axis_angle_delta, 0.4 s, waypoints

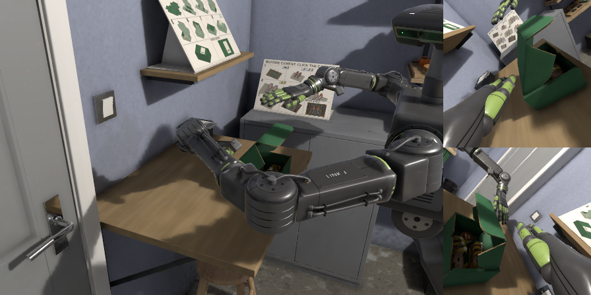R 461 -170 1113, 35 28 -89, 46 78 43, 30, tips 55 104 75, 27 143 97, 4 153 102, -18 145 98, -40 123 85. L 541 183 1027, 5 -16 -99, -20 97 -17, 28, tips 52 -105 74, 27 -143 97, 4 -154 102, -18 -145 98, -40 -123 85. Base. Camera 95 968 1515, 43 -80 -41, -88 -48 1

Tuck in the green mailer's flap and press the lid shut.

right position: -2.5 0.5 2.1; rotation: 0.06 0.76 -0.64 13.6; gripper: 2.9; thumb: 0.0 0.0 0.0; index: 0.0 0.0 0.0; middle: 0.0 -0.1 0.0; ring: 0.1 0.0 0.1
left position: 3.7 -0.7 -7.0; rotation: 0.42 0.90 -0.03 1.3; gripper: 2.9; thumb: 0.3 0.2 0.0; index: 0.0 0.0 0.0; middle: 0.0 0.1 0.0; ring: 0.0 0.1 -0.1; little: 0.1 0.0 0.0
base: 0.0 0.0 0.0
